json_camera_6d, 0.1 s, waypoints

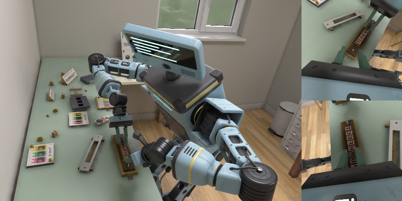R -135 195 1154, 14 96 -24, -95 6 -31, 23. L -77 237 988, -55 31 78, 74 -26 62, 38. Base. Camera 803, 10 -87 -48
{"right": {"position": [-0.135, 0.195, 1.154], "rotation": [0.286, -0.271, -0.919, -0.948, 0.057, -0.312], "gripper": 0.023}, "left": {"position": [-0.077, 0.237, 0.988], "rotation": [-0.395, -0.914, 0.087, 0.738, -0.260, 0.622], "gripper": 0.038}, "base": [0.000, 0.000, 0.000]}

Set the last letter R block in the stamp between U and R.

{"right": {"position": [-0.135, 0.196, 1.155], "rotation": [0.285, -0.259, -0.923, -0.949, 0.062, -0.310], "gripper": 0.035}, "left": {"position": [-0.076, 0.236, 0.988], "rotation": [-0.401, -0.912, 0.088, 0.738, -0.265, 0.620], "gripper": 0.038}, "base": [0.000, 0.000, 0.000]}
